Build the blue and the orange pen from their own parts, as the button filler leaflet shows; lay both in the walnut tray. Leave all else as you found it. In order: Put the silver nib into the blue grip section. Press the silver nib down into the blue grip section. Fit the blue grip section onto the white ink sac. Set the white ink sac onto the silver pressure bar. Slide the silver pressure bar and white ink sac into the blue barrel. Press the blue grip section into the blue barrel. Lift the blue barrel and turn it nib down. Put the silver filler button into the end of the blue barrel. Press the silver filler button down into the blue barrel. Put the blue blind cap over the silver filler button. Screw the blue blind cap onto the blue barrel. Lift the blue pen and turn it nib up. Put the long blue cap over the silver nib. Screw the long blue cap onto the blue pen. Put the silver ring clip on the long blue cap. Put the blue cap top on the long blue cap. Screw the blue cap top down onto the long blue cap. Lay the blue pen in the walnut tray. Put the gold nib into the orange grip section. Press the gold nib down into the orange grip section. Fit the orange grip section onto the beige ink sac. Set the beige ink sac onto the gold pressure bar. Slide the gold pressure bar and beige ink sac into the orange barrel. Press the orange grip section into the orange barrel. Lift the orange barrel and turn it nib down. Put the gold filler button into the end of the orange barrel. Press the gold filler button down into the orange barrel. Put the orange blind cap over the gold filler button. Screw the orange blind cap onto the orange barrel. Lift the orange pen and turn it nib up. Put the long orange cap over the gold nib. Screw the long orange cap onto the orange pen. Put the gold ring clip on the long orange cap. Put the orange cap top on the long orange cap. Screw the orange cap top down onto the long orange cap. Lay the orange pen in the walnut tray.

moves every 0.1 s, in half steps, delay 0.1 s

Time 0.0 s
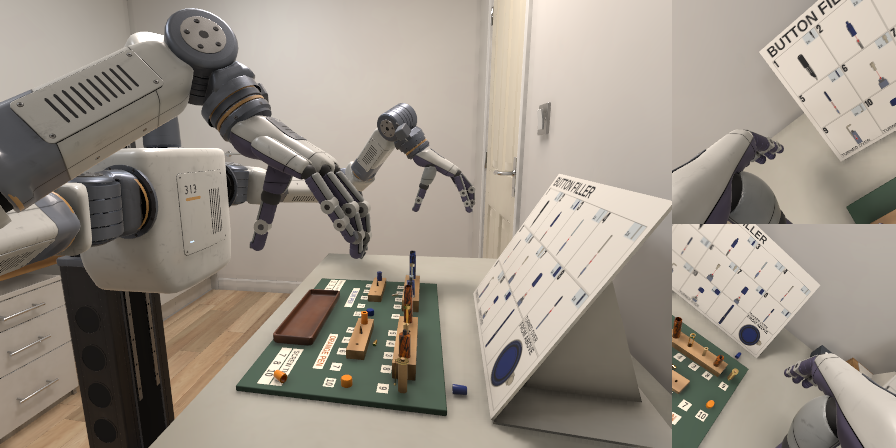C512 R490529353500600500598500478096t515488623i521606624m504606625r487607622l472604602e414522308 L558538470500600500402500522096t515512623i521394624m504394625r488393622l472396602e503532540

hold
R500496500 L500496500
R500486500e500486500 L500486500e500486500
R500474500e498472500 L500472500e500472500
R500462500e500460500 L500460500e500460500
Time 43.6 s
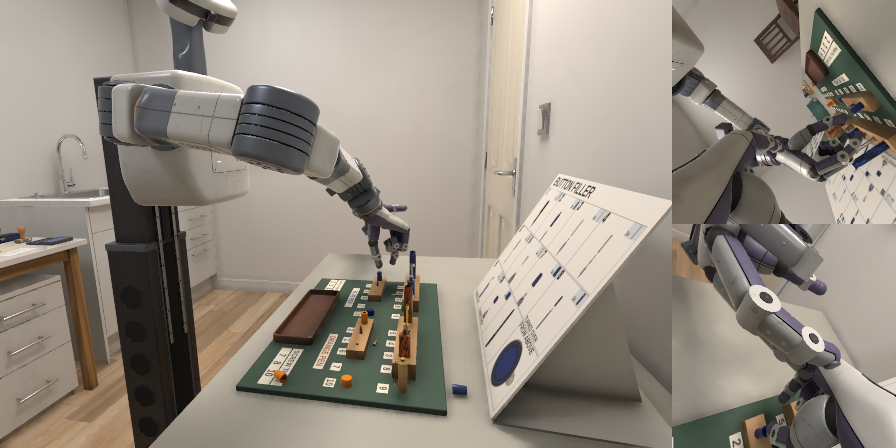C512 R525567466500600500584500554013t515527625i515566626m507544574r490540566l478539559e479498375 L527541483560500420580500560096t515512623i523394624m506394625r490460566l479461560e478512601

R500488502
R500492502
hold
hold
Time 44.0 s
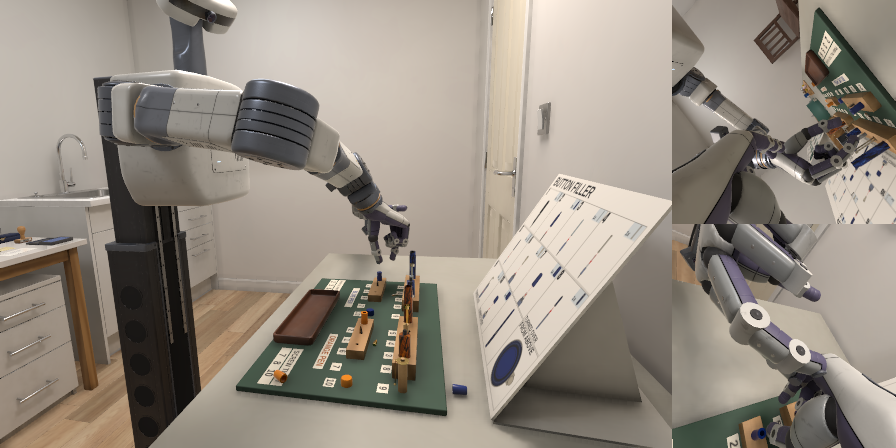C512 R525565466500600500584500554013t515527625i515566626m507544574r490540566l478539559e480496375 L527541483560500420580500560096t515512623i523394624m506394625r490460566l479461560e478512601

hold
R500502500
R500506498
R500512498
R500514498
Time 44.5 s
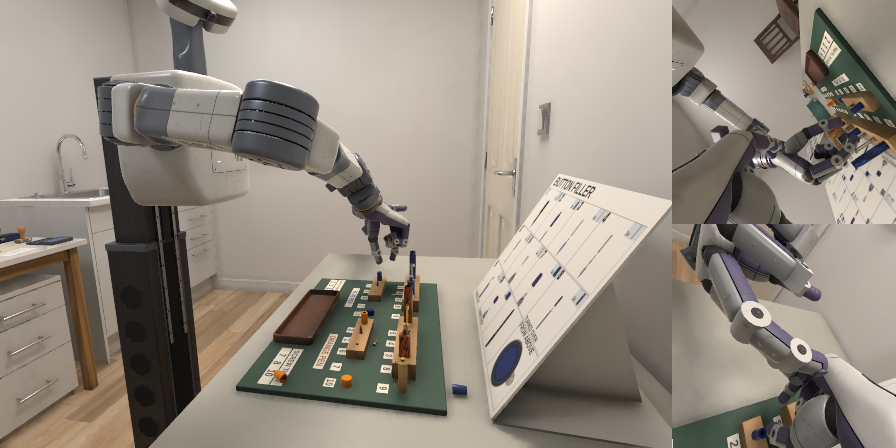C512 R525566466500600500584500554013t515527625i515566626m507544574r490540566l478539559e480497375 L527541483560500420580500560096t515512623i523394624m506394625r490460566l479461560e478512601

R500512500
R500506500
R500502500
hold
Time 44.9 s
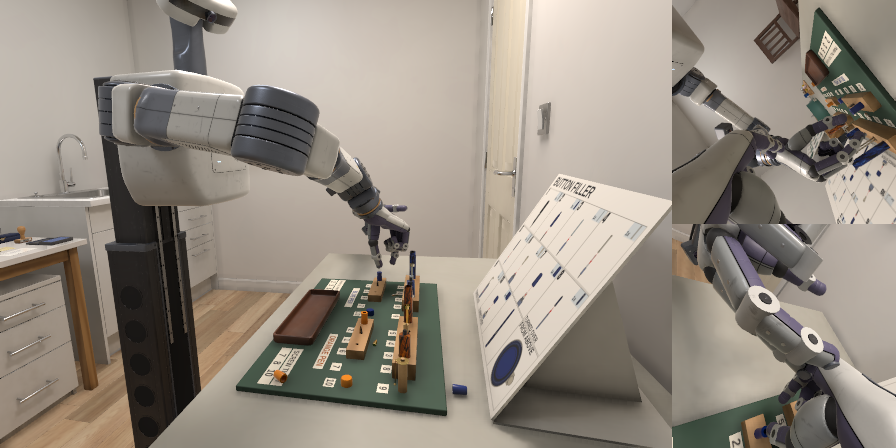C512 R525568466500600500584500554013t515527625i515566626m507544574r490540566l478539559e479498375 L527541483560500420580500560096t515512623i523394624m506394625r490460566l479461560e478512601

hold
R500496500
R500490500
R502486500
R500486500
R500492502
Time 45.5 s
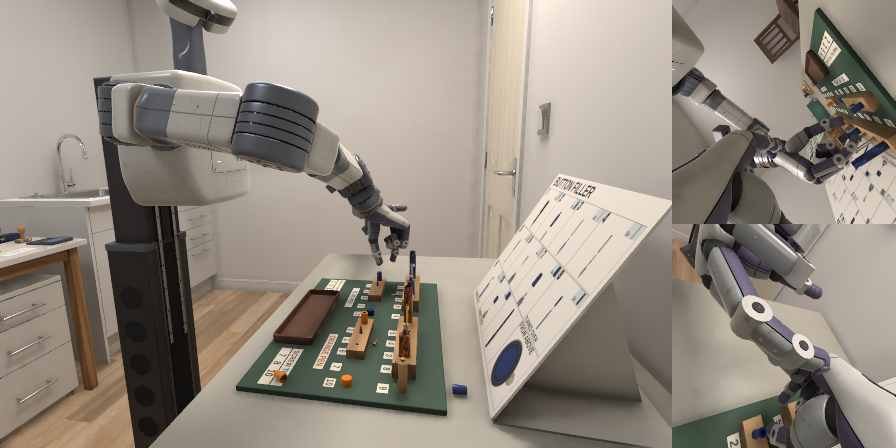C512 R526566466500600500584500554013t515527625i515566626m507544574r490540566l478539559e479497375 L527541483560500420580500560096t515512623i523394624m506394625r490460566l479461560e478512601

hold
R500500500
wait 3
R500502502
R500506502
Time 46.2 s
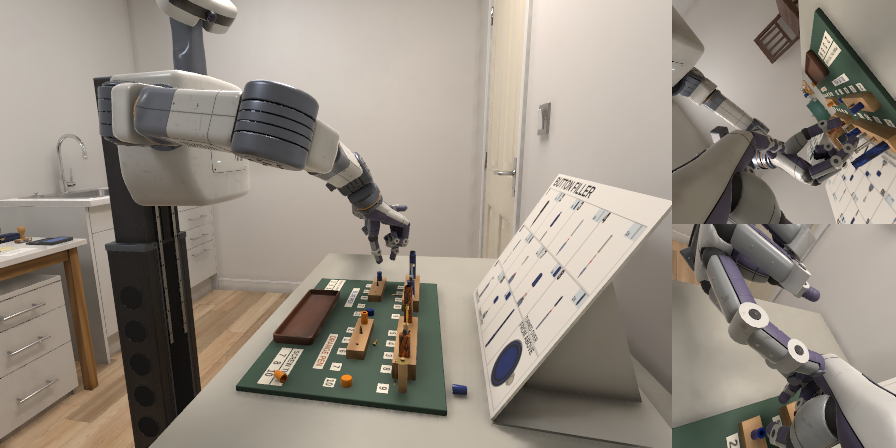C512 R525565466500600500584500554013t515527625i515566626m507544574r490540566l478539559e479497375 L527541483560500420580500560096t515512623i523394624m506394625r490460566l479461560e478512601

R500510500
R500512500
R500510500
R500508500
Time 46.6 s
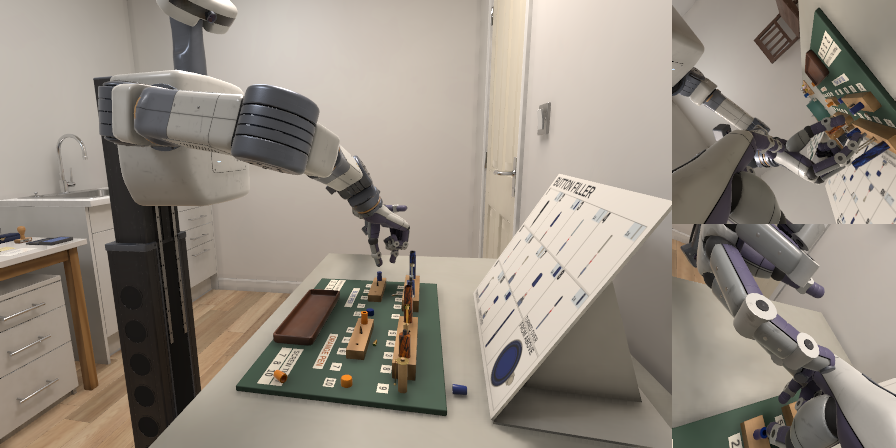C512 R525567466500600500584500554013t515527625i515566626m507544574r490540566l478539559e479498375 L527541483560500420580500560096t515512623i523394624m506394625r490460566l479461560e478512601

hold
hold
hold
R500494500e504486503
R500490500e502488500
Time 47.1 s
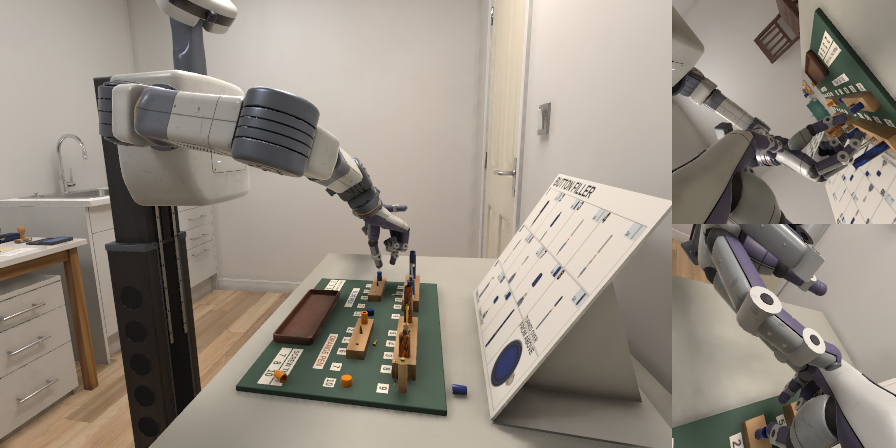C512 R525568466500600500584500554013t515527625i515566626m507544574r490540566l478539559e479499375 L527541483560500420580500560096t515512623i523394624m506394625r490460566l479461560e478512601

R500486500e502492502
R500488500e500490498
Re500492498
hold
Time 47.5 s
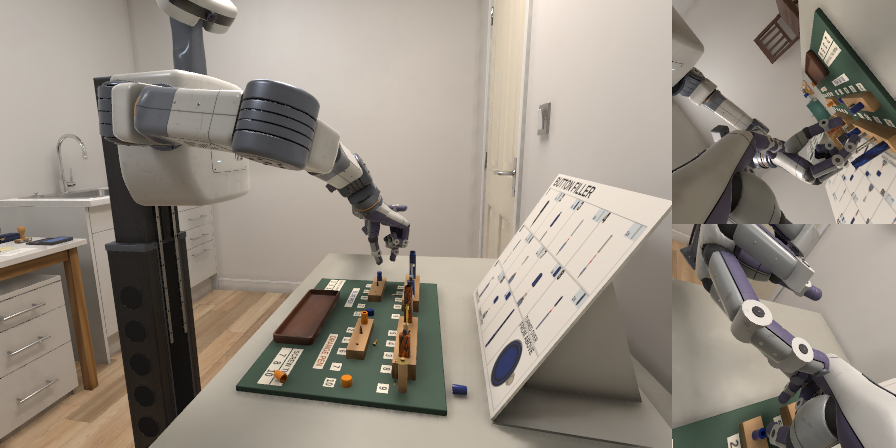C512 R525565466500600500584500554013t515527625i515566626m507544574r490540566l478539559e480496375 L527541483560500420580500560096t515512623i523394624m506394625r490460566l479461560e478512601

hold
R500498500
R500500500
R500502500
R500506500
R500510498
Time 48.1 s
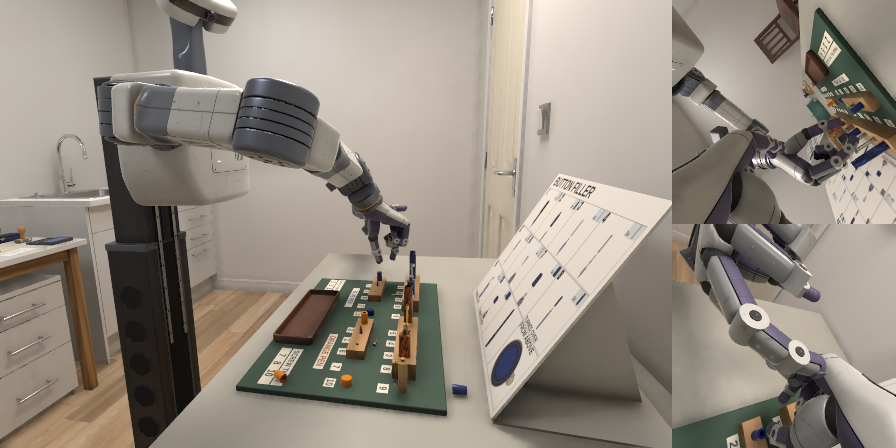C512 R525565466500600500584500554013t515527625i515566626m507544574r490540566l478539559e480496375 L527541483560500420580500560096t515512623i523394624m506394625r490460566l479461560e478512601

R500512498
R500510498
R498508500
hold
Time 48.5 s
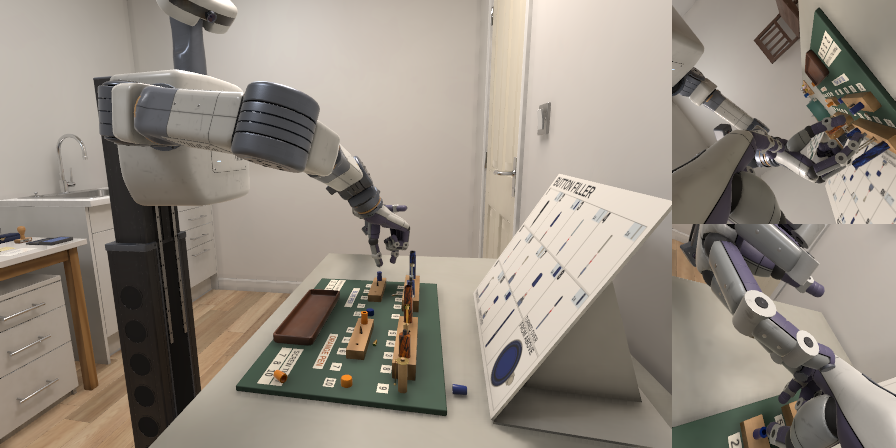C512 R525567466500600500584500554013t515527625i515566626m507544574r490540566l478539559e480497375 L527541483560500420580500560096t515512623i523394624m506394625r490460566l479461560e478512601

hold
hold
R502494500
R502488500
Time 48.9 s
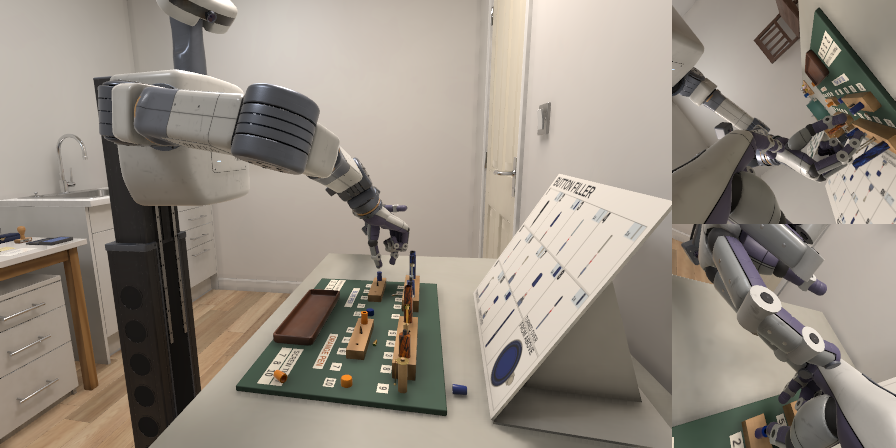C512 R525567466500600500584500554013t515527625i515566626m507544574r490540566l478539559e480498375 L527541483560500420580500560096t515512623i523394624m506394625r490460566l479461560e478512601

R500486500
R500488500
R500492502
hold
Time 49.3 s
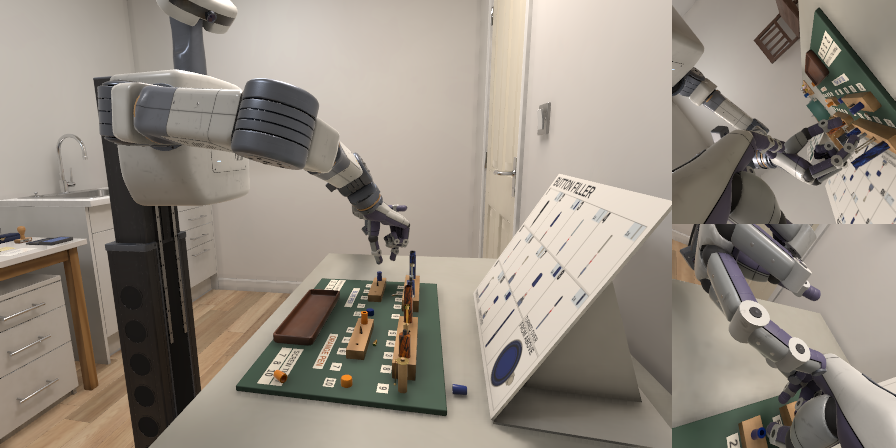C512 R525565466500600500584500554013t515527625i515566626m507544574r490540566l478539559e479496375 L527541483560500420580500560096t515512623i523394624m506394625r490460566l479461560e478512601

hold
hold
R497502492500518500500t500505499i500496499
R491504480500536500500m500499498r500500499l501500499
R484508471500554500500m500499500r499500500l501500500e494524497
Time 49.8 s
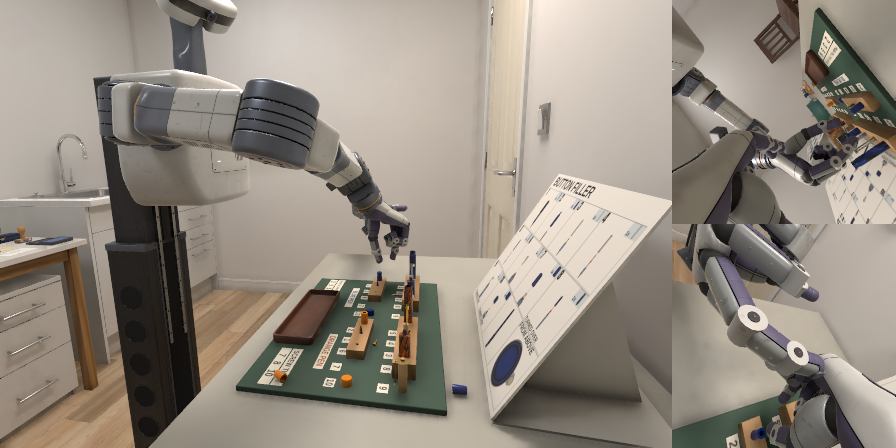C512 R525565465500600500587500550012t515528625i515566625m507544574r490540566l478539559e479497375 L527541483560500420580500560096t515512623i523394624m506394625r490460566l479461560e478512601

R481512465500568500500m500500499r500500499l500500499e499526506
R481520465500572500500t500499500i500501500m499500501r500500501l500500501
R483524467500566500500t500501500i500499500m499500500r500500499l500500499
R486524474500552502500m500500499
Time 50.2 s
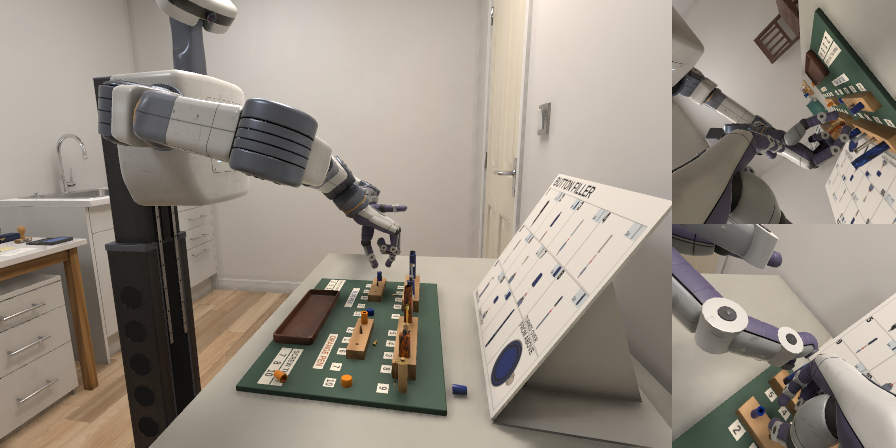C512 R522567458500600501600500508006t515532624i515563625m507544573r490540565l479539559e479503376 L527541483560500420580500560096t515512623i523394624m506394625r490460566l479461560e478512601

R489518480498538502500m500500498r500500498l500501498
R495510489498520500500i500499501m500500501r500500501l500500501
Rt500501500i500499500m500500501r500500501l500500501
Rt500500501i500499500m500500502r500500502l501500502
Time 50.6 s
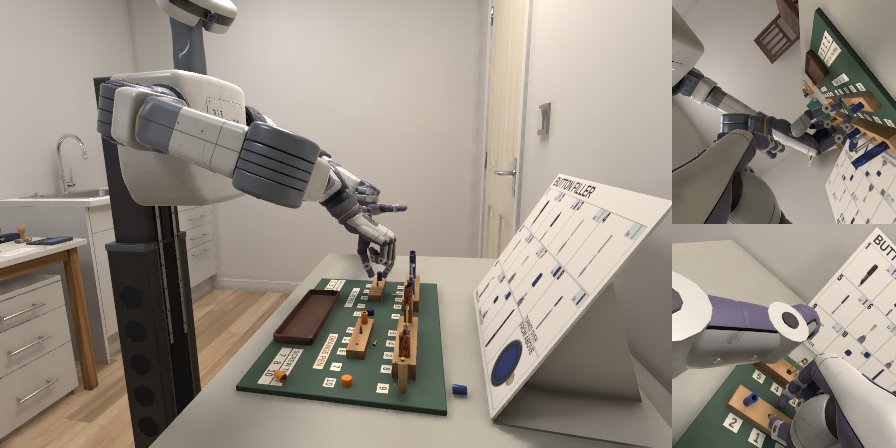C512 R519571454500600500598500478005t515533624i515562625m506543573r490540565l478539558e479509378 L527541483560500420580500560096t515512623i523394624m506394625r490460566l479461560e478512601

Rt500502500i500498499m500500501r500501500l501500500
R498502500t501500500i500499500r500500501l500500501
R498506500t500499500i500500501
R498510500t500499500
R500514502e501502504
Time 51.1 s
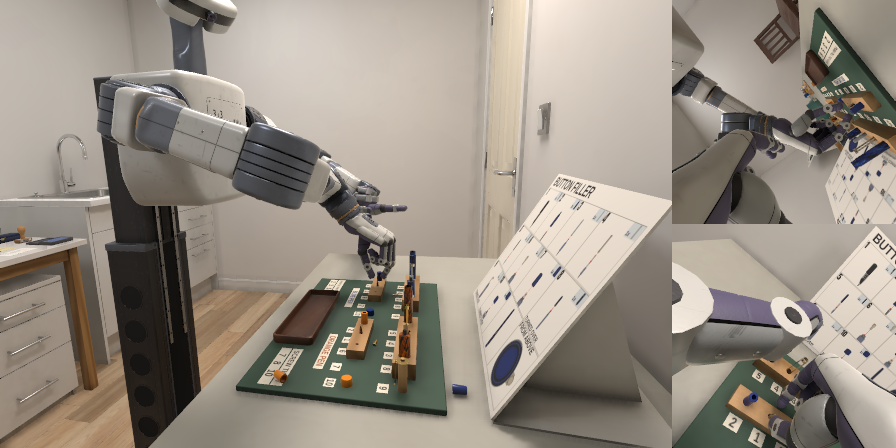C512 R519572454500600500598500479004t515533624i516560625m506543574r490540566l478539560e478509378 L527541483560500420580500560096t515512623i523394624m506394625r490460566l479461560e478512601

R500516502e501502504
R500514500
R500510498
hold
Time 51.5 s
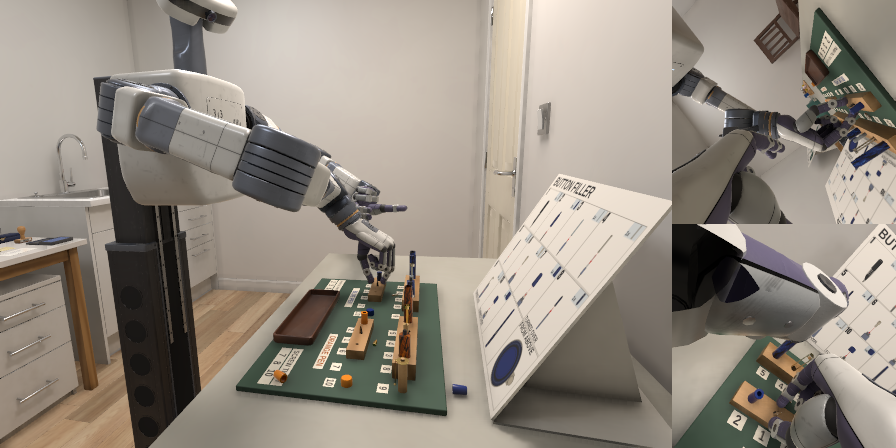C512 R519575454500600500598500479004t515533624i516561626m506543574r490540566l478539560e478510379 L527541483560500420580500560096t515512623i523394624m506394625r490460566l479461560e478512601

hold
hold
Rt500504500i501493499
hold
Rt500504500i500498499
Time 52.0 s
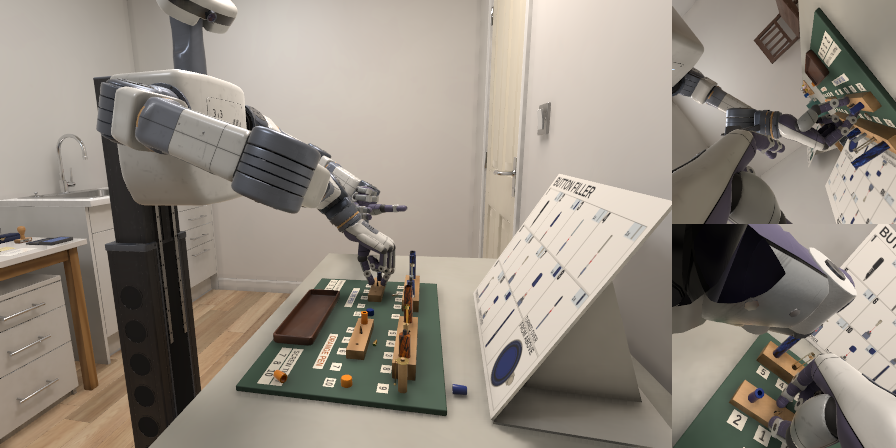C512 R519575454500600500598500479002t515535624i516560626m506543574r490540566l478539560e478510379 L527541483560500420580500560096t515512623i523394624m506394625r490460566l479461560e478512601

Rt500504500i500499499
Rt500505500
Rt500503500
Rt500502499i500495499m500500499r500500499l501500499
Rm500500498r500500498l501500498
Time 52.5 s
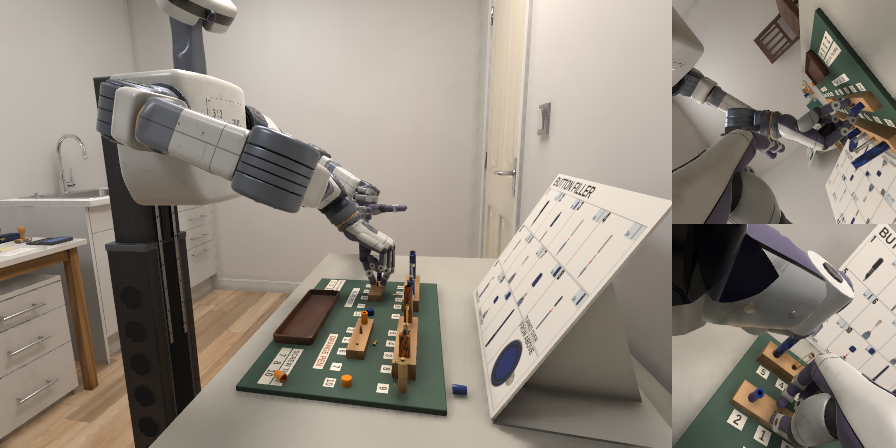C512 R519575454500600500598500479000t515538625i516560626m506544574r490540566l478539560e478510379 L527541483560500420580500560096t515512623i523394624m506394625r490460566l479461560e478512601

R500502500m500500497r500500497l501500497
hold
Rr500501498
Ri501497499m500500499l500501499
hold
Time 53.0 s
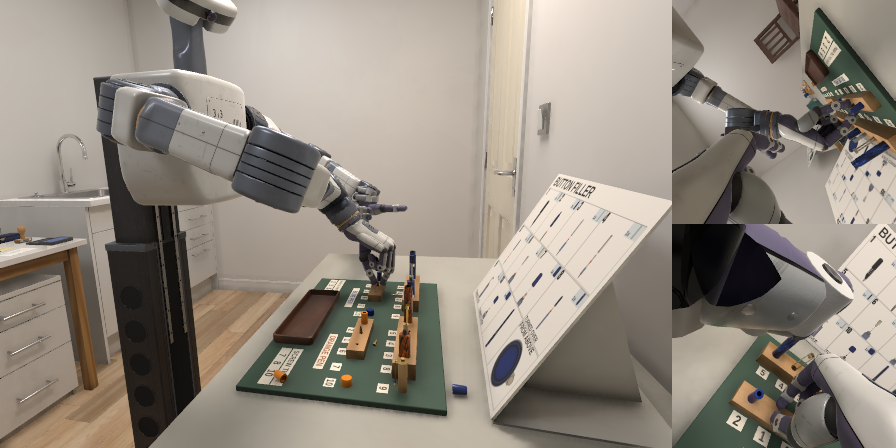C512 R519575454501600500598499479000t515539624i516559626m506544571r490541563l479539557e478510379 L527541483560500420580500560096t515512623i523394624m506394625r490460566l479461560e478512601

Rt500502499i501496498m500500499
Ri500495498m500500498r500500499l500500499
hold
Ri500498500r500500499
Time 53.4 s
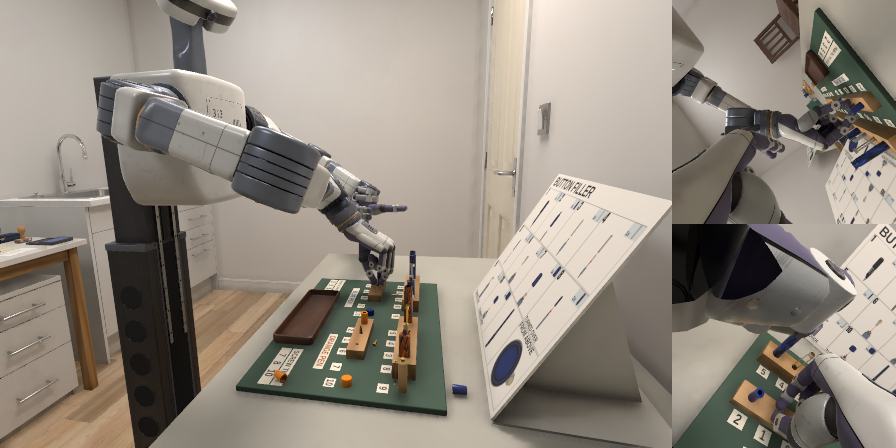C512 R519575454500600500598500479000t515540623i516556624m506544570r490541562l479540556e478510379 L527541483560500420580500560096t515512623i523394624m506394625r490460566l479461560e478512601

Rt500502500m500500499
Rr500500499
hold
R502498500t500503499
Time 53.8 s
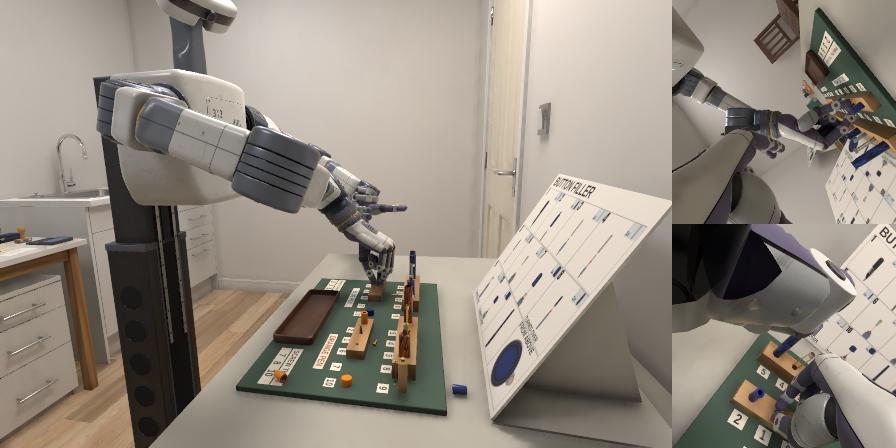C512 R519575454500600500598500479000t515539624i516555625m506544568r490541561l479540555e478510379 L527541483560500420580500560096t515512623i523394624m506394625r490460566l479461560e478512601

R502490500i500498499
R502478500500492500500
R502464502498478498500
R503456510499454496500
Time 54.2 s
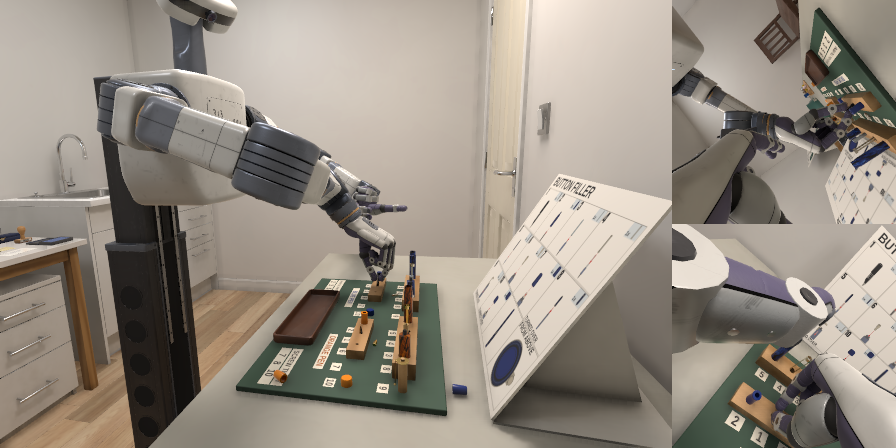C512 R519571454501600500599499486000t515540624i516556625m506544568r490541561l479540555e478508377 L527541483560500420580500560096t515512623i523394624m506394625r490460566l479461560e478512601

R503454521499430494500t501502500e489446464
R502464527499418494500e485446462
R503480533501420492500e489458476
R503494533503438494500i500498500
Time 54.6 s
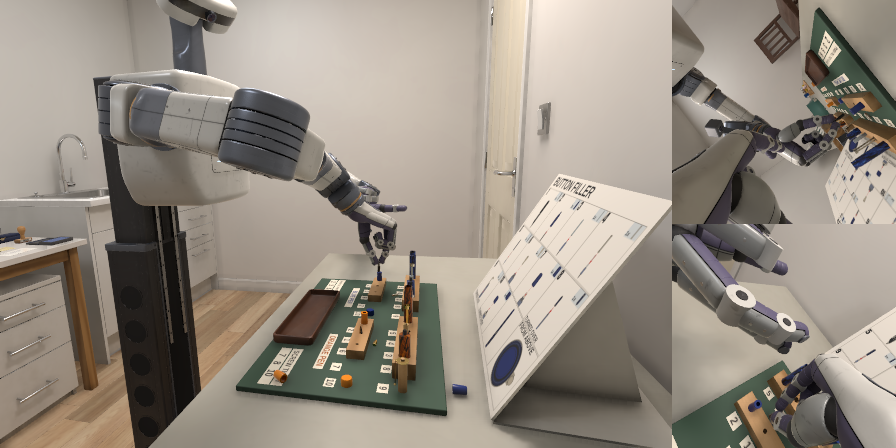C512 R520564459505600500595496532000t515540624i516556625m506544568r490541561l479540555e476500372 L527541483560500420580500560096t515512623i523394624m506394625r490460566l479461560e478512601

R505504523503464496500
R502508512500482498500
R499504504500494500500t500503499i500497499
hold
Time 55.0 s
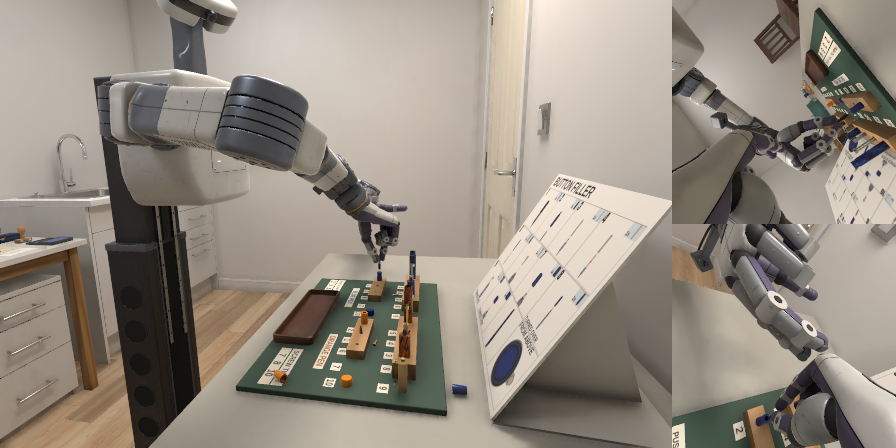C512 R521564463507600502584493554000t515540624i516556625m506544568r490541561l479540555e476496371 L527541483560500420580500560096t515512623i523394624m506394625r490460566l479461560e478512601

hold
Rt501503499
R502502500
R502502500502500500500
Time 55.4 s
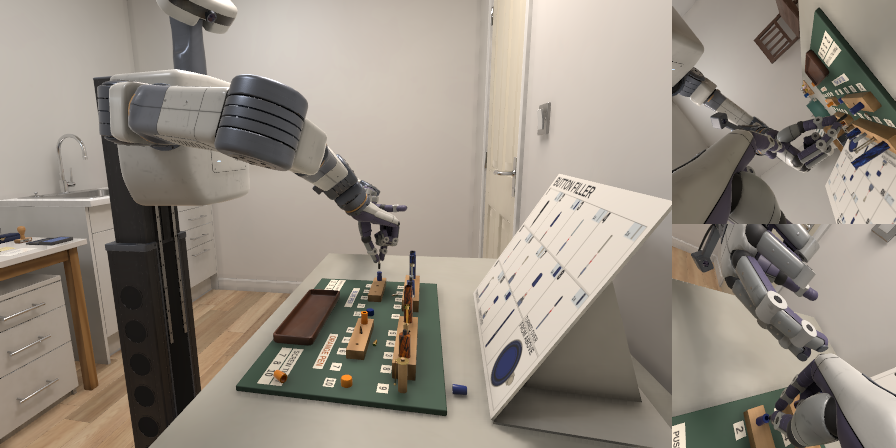C512 R521564463507600502584493554000t515540624i516555625m506544568r490541561l479540555e476496371 L527541483560500420580500560096t515512623i523394624m506394625r490460566l479461560e478512601

R500502502502500498500
hold
R498502500
hold
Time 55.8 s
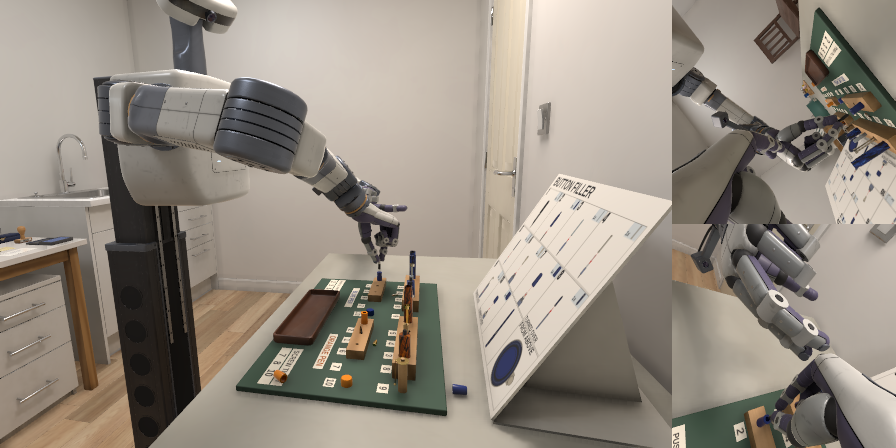C512 R521565463508600503584492553000t515540624i516555625m506544568r490541561l479540555e476497370 L527541483560500420580500560096t515512623i523394624m506394625r490460566l479461560e478512601

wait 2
R502502500
R502504500
R500506502
R500508502
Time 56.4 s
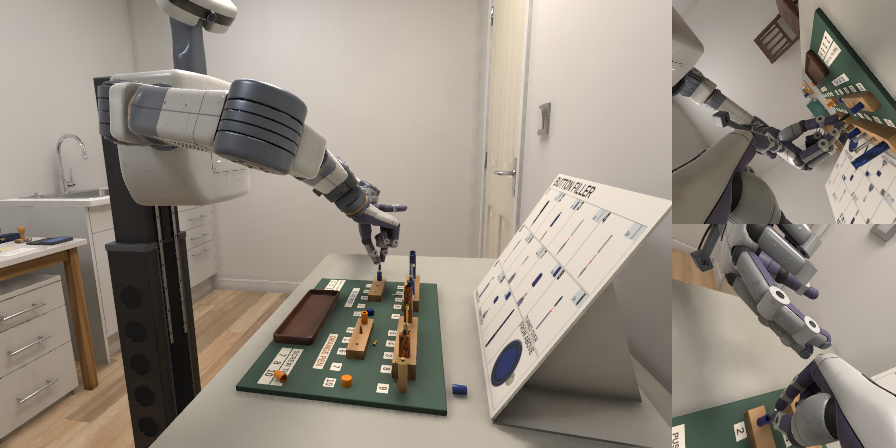C512 R521565463508600503584492553000t515540624i516555625m506544568r490541561l479540555e476497370 L527541483560500420580500560096t515512623i523394624m506394625r490460566l479461560e478512601

R500508500
R500506500
R500504500
hold
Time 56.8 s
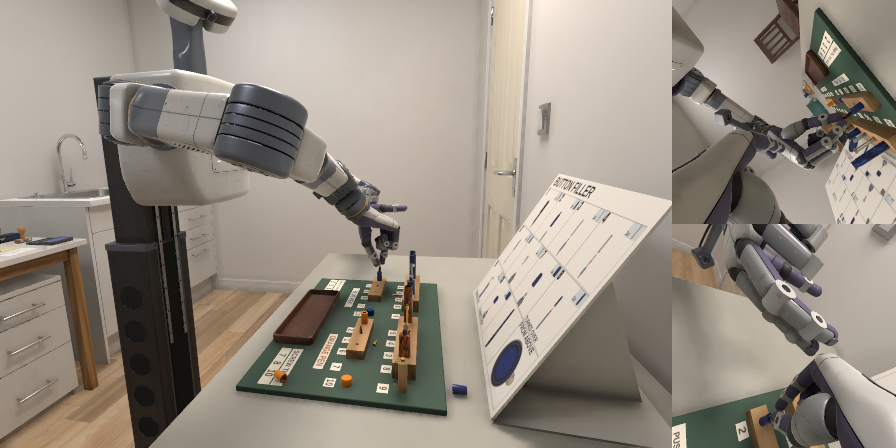C512 R521567463508600503584492553000t515540624i516555625m506544568r490541561l479540555e476499371 L527541483560500420580500560096t515512623i523394624m506394625r490460566l479461560e478512601

hold
hold
R498504500
R498508500
R500510500
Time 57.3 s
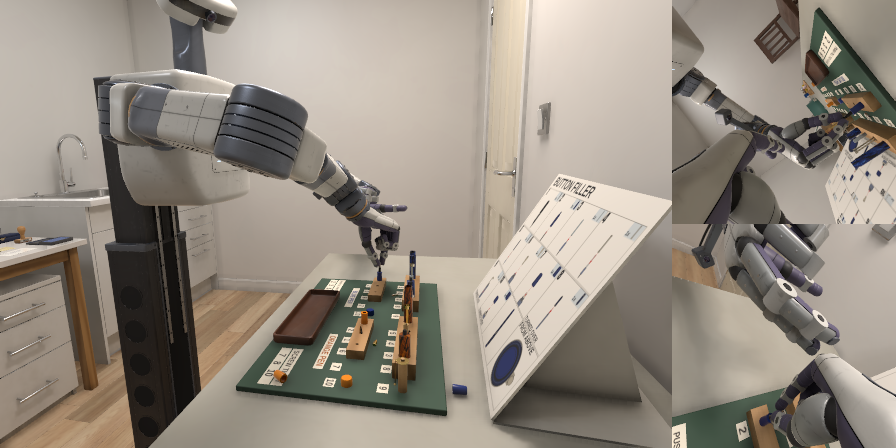C512 R521567463508600503584492553000t515540624i516555625m506544568r490541561l479540555e476499371 L527541483560500420580500560096t515512623i523394624m506394625r490460566l479461560e478512601

R502508500t500502499
R500506500t500501500i500499500
Rt500499500i500501500
Rt500497500i499503500
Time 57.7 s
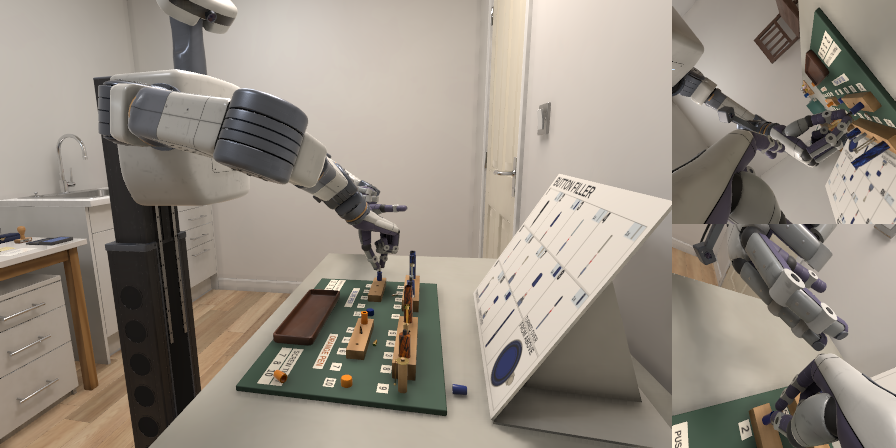C512 R521569463508600503584492554000t515540624i516556625m506544568r490541561l479540555e476500371 L527541483560500420580500560096t515512623i523394624m506394625r490460566l479461560e478512601

Rt500495500i499505500
Rt500489500i499510500m500500502r500500502l500500502
Ri499508500r500499503
Rm500500502
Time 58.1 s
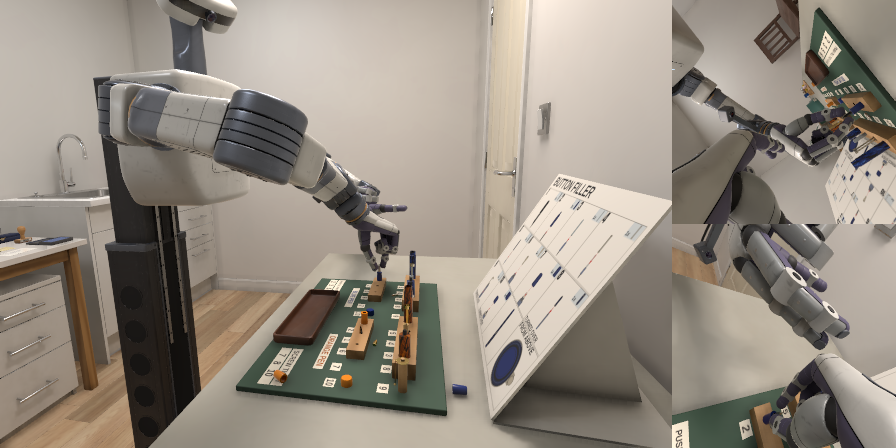C512 R521569463508600503584492553003t515535624i516561625m506544569r490541561l479540556e476500371 L527541483560500420580500560096t515512623i523394624m506394625r490460566l479461560e478512601

Rt500497500m500500502r500500502l500500502
Rm500500502r500500502
Rm500500502
Rm500500502
Rr500500501l501499501
R504494503499500504500m500500502
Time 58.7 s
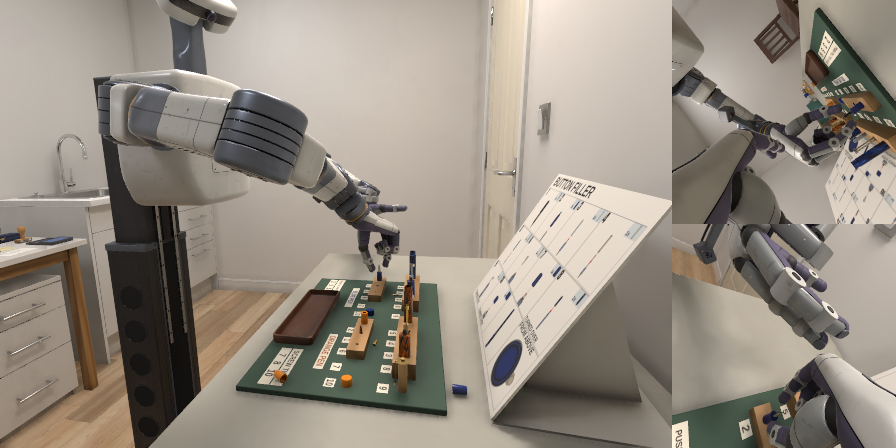C512 R521569463508600503584492553012t515528624i515566625m507544573r490540565l478540559e476500371 L527541483560500420580500560096t515512623i523394624m506394625r490460566l479461560e478512601

R508486503497500510500
R517480509496500512500
R524480514497500510500
R520488513497500506500
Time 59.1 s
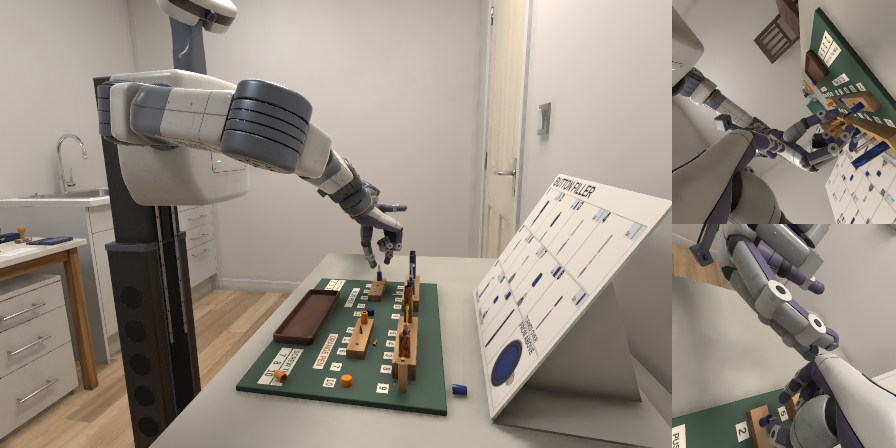C512 R522566464502600501584497554012t515528624i515566625m507544574r491540566l479539560e478496373 L527541483560500420580500560096t515512623i523394624m506394625r490460566l479461560e478512601

R513496506
R506500503
R502500500
hold
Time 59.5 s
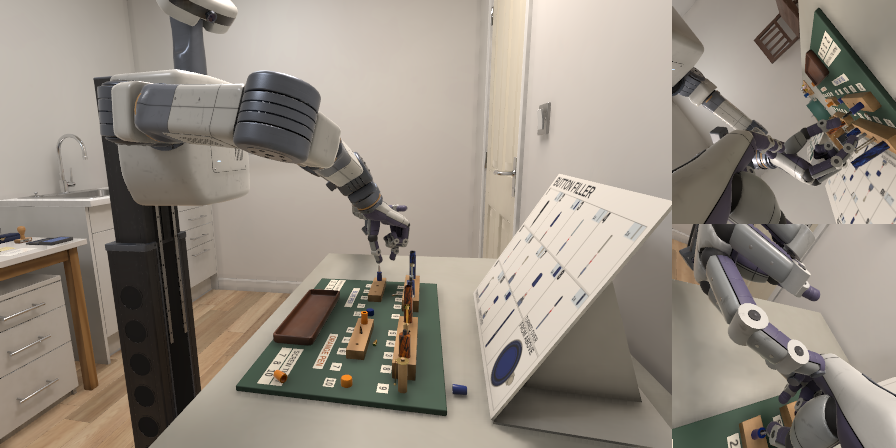C512 R525565466500600500584500554012t515528624i515566625m507544574r491540566l479539560e480494376 L527541483560500420580500560096t515512623i523394624m506394625r490460566l479461560e478512601

hold
R500504500
R500508500
R500512500
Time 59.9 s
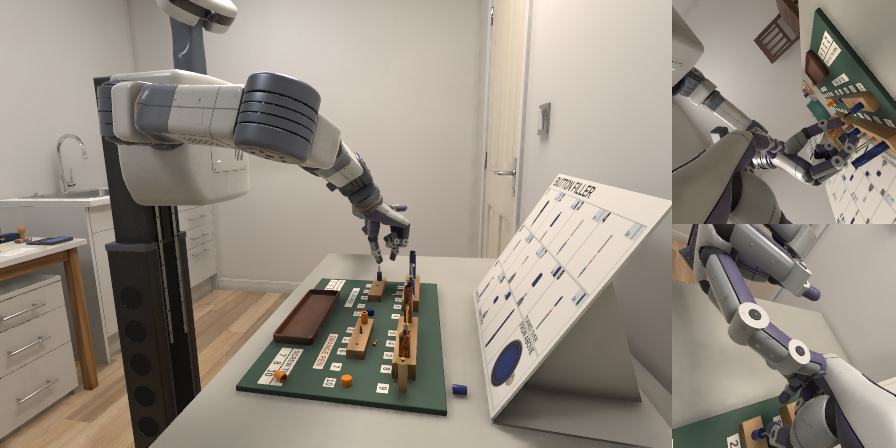C512 R525566466500600500584500554012t515528624i515566625m507544574r491540566l479539560e480495376 L527541483560500420580500560096t515512623i523394624m506394625r490460566l479461560e478512601

R500512500e502500502
R498514498t500499501
R500514498
Rt501498501
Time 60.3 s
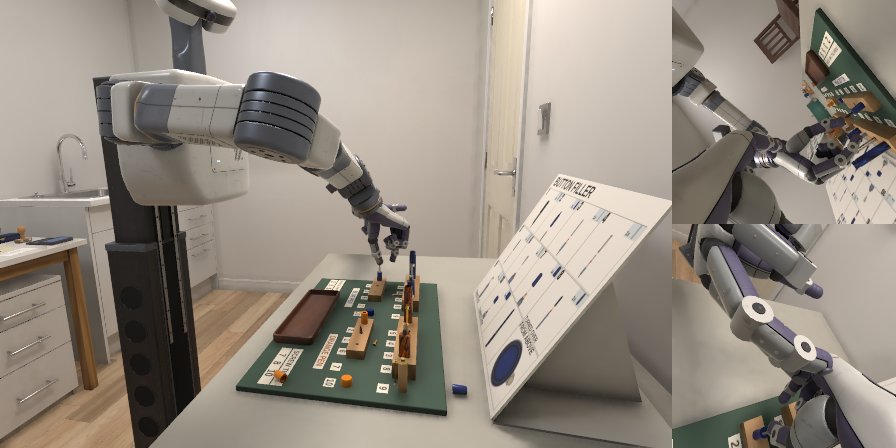C512 R525566466500600500584500554011t514529624i515566625m507544574r491540566l479539560e480495376 L527541483560500420580500560096t515512623i523394624m506394625r490460566l479461560e478512601

R498514500
Rt503498501
hold
Rt504497501
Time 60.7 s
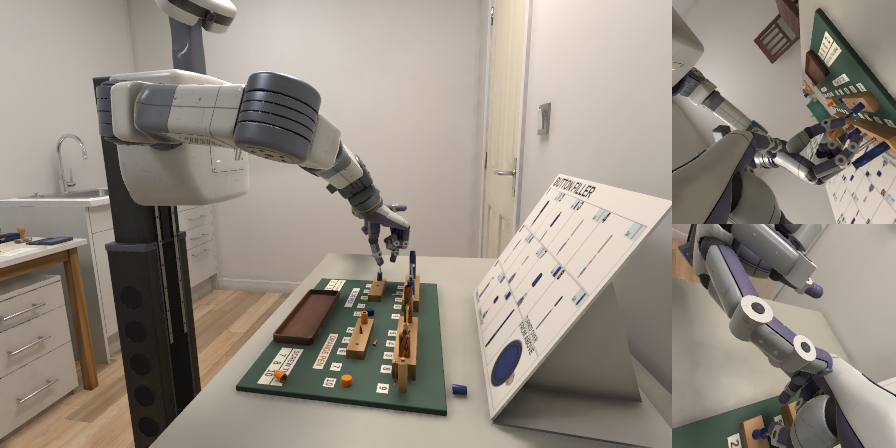C512 R525566466500600500584500554012t513528624i515566625m507544574r491540566l479539560e480495376 L527541483560500420580500560096t515512623i523394624m506394625r490460566l479461560e478512601

R498508500
R498504500
R500498500t504497501
R500494500
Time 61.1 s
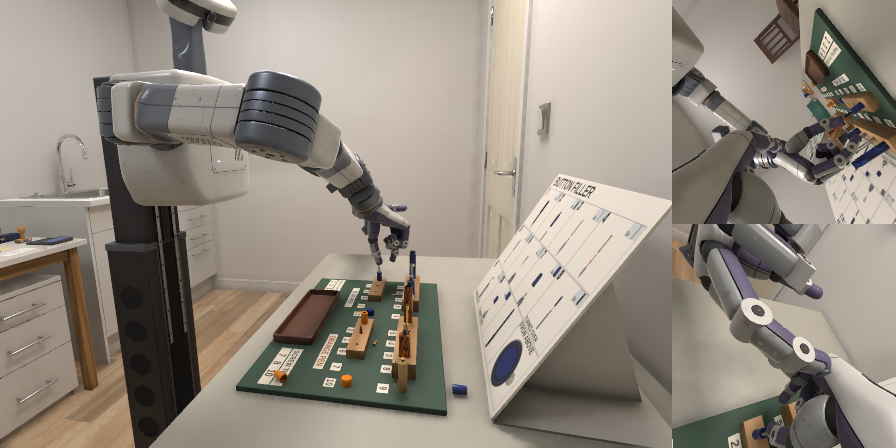C512 R525566466500600500584500554013t516527625i515566625m507544574r491540566l479539560e480494376 L527541483560500420580500560096t515512623i523394624m506394625r490460566l479461560e478512601

hold
Rt499501500
Rt498502499
hold
hold
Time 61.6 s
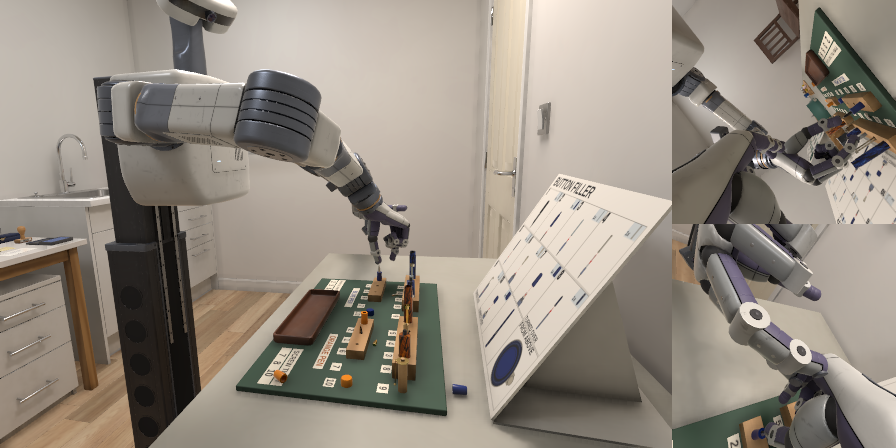C512 R525565466500600500584500554013t516527624i515566625m507544574r491540566l479539560e480494376 L527541483560500420580500560096t515512623i523394624m506394625r490460566l479461560e478512601

R493498495
R483496490
R480496487 L500500500
R482496487
R487498492
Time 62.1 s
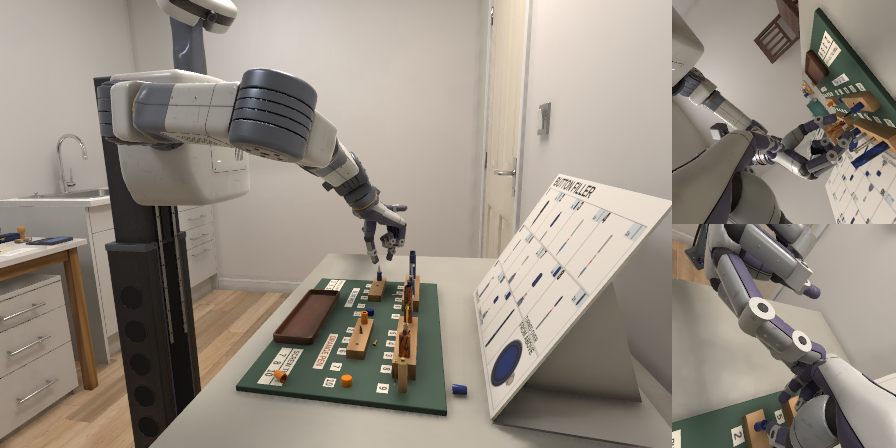C512 R523565464500600500584500554013t516527624i515566625m507544574r491540566l479539560e479494374 L527541483560500420580500560096t515512623i523394624m506394625r490460566l479461560e478512601

hold
hold
hold
Rt499499501i500502501
Rt499491502i500512502m499501511
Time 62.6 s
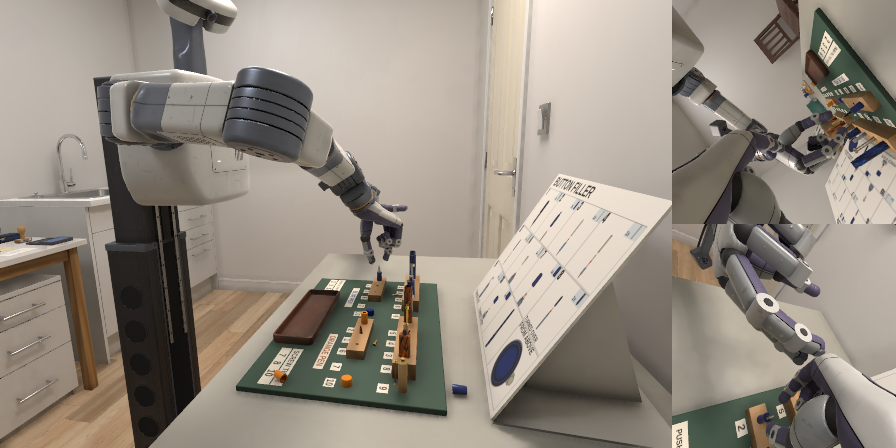C512 R521564463500600500584500553013t516527624i515566625m507544574r491540566l479539560e478494372 L527541483560500420580500560096t515512623i523394624m506394625r490460566l479461560e478512601

Rt499477502i504525502m498510532
Rt500467499i507533499m498541547
Rt501470497i507526497m499553538
Ri505515497m502544519
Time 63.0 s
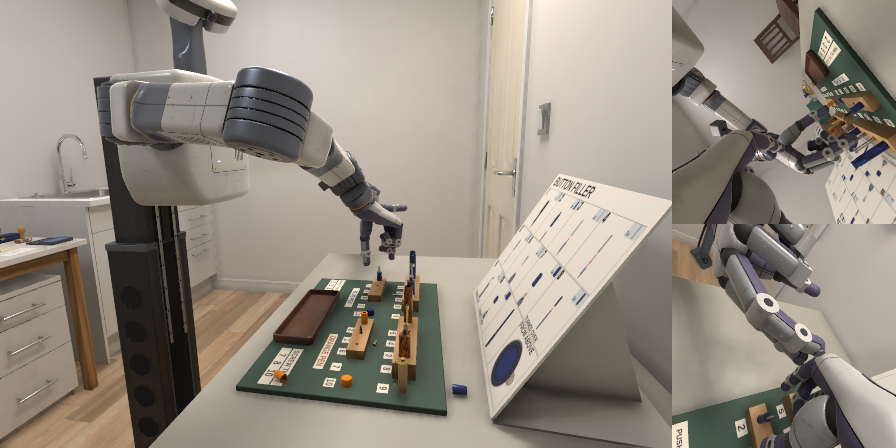C512 R521564463500600500584500554066t515500626i520597627m504566618r491540566l479539560e478494372 L527541483560500420580500560096t515512623i523394624m506394625r490460566l479461560e478512601

Rm502527502
Rm501514499
hold
Rt500511501i501486501m500489500
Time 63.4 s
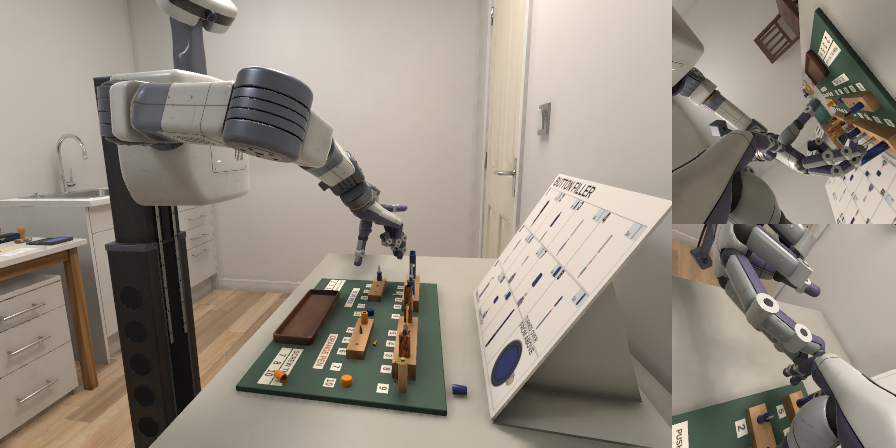C512 R521564463500600500584500554096t515488623i523606624m506605626r491540566l479539560e478494372 L527541483560500420580500560096t515512623i523394624m506394625r490460566l479461560e478512601

Ri500485501m500488500
Rt500514501i500487501m500489500
Rt499512500i500489500m500489500
Rt499512500i500489500m500488500
